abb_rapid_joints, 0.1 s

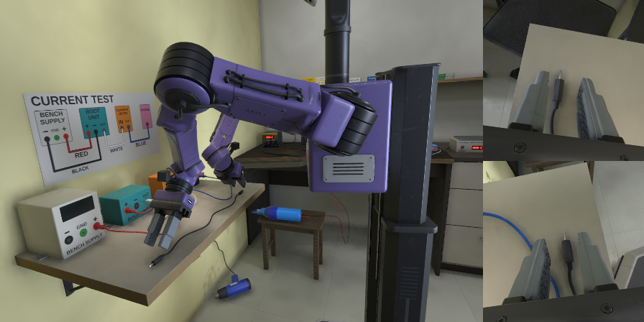R joints 112 15 50 108 63 122 139, 386 -187 49, -15 -71 -69, -98 20 1, 32. L joints 115 26 43 109 45 111 118, 481 262 48, 15 70 -70, 98 -22 0, 32. Torso joints 687. Base. Camera 145 784 360, 22 -95 -22, -98 -21 -7
T_ROB_R: MoveAbsJ [112.2,15.1,49.6,107.7,63.0,122.2,139.0], vmax, fine, tool0;
T_ROB_R: g_MoveTo 31.7;
T_ROB_L: MoveAbsJ [115.2,25.6,43.4,108.6,44.6,111.4,117.8], vmax, fine, tool0;
T_ROB_L: g_MoveTo 31.7;
Set_torso [686.8];
Set_base [0.0,0.0,0.0];

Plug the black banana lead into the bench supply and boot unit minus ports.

T_ROB_R: MoveAbsJ [111.8,15.0,49.6,107.4,63.0,122.1,139.4], vmax, fine, tool0;
T_ROB_L: MoveAbsJ [114.9,25.5,43.5,108.3,44.7,111.4,118.0], vmax, fine, tool0;
